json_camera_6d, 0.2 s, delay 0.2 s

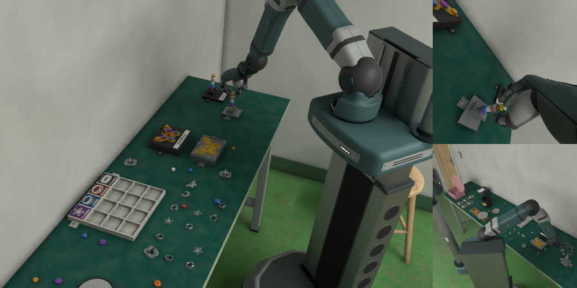R 66 -206 1907, 13 59 80, -83 -37 41, 24, tips 15 28 124, 24 66 125, 7 67 126. Base. Camera 1083, 6 -80 -60
{"arm": {"position": [0.066, -0.206, 1.907], "rotation": [-0.539, 0.715, -0.445, -0.833, -0.374, 0.408], "gripper": 0.024, "thumb": [0.015, 0.028, 0.124], "index": [0.024, 0.066, 0.125], "middle": [0.007, 0.067, 0.126]}, "base": [0.000, 0.000, 0.000]}

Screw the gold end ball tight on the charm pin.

{"arm": {"position": [0.066, -0.206, 1.907], "rotation": [-0.539, 0.715, -0.445, -0.833, -0.374, 0.408], "gripper": 0.014, "thumb": [0.015, 0.033, 0.124], "index": [0.024, 0.061, 0.125], "middle": [0.007, 0.061, 0.126]}, "base": [0.000, 0.000, 0.000]}
